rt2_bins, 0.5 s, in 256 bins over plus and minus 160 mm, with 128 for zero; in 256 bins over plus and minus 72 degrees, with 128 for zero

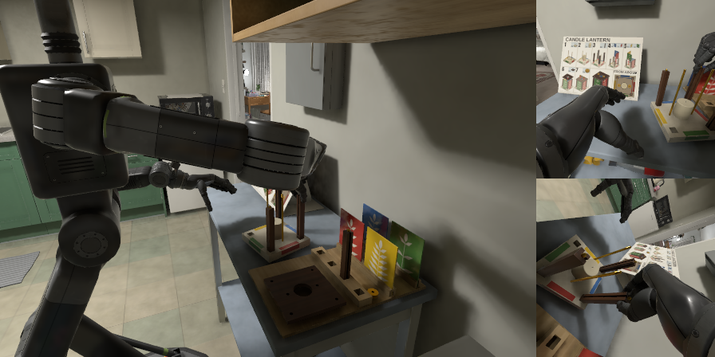R 523 -72 168, 41 10 -91, -15 99 4, 5, tips 15 32 124, 16 58 126, 7 45 63, -10 43 55, -22 42 51. L 339 155 112, 46 -52 -71, -88 -39 -29, 96, tips 15 12 123, 21 -106 124, 4 -106 125, -13 -107 122, -28 -104 102. Base. Camera 94 -794 540, 38 86 -35, 91 -42 -2

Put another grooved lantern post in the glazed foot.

0 129 128 123 128 128 127 255 128 128 128 128 128 128 128 128 128 128 128 128 128 128 128 128 128 128 128 128 128 0 128 128 128 128 128 128 128 128 128 128 128 128 128 128 128 128 128 128
